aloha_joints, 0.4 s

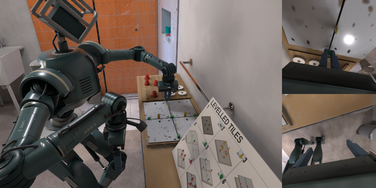R joints 65 75 -59 134 90 -99 48, 319 -286 128, -1 0 -100, 16 -99 0, 110. L joints 78 46 -86 98 75 -99 -27, 464 266 53, -5 24 -97, -98 -21 0, 11. Torso joints 367. Base. Camera 494 -786 635, -16 87 -46, 99 15 -5
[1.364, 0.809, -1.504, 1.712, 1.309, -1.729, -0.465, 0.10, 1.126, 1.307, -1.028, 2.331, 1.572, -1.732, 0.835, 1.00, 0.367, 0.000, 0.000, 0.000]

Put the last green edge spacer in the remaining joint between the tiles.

[1.349, 0.803, -1.510, 1.702, 1.295, -1.713, -0.465, 0.00, 1.126, 1.307, -1.028, 2.331, 1.572, -1.732, 0.835, 1.00, 0.367, 0.000, 0.000, 0.000]
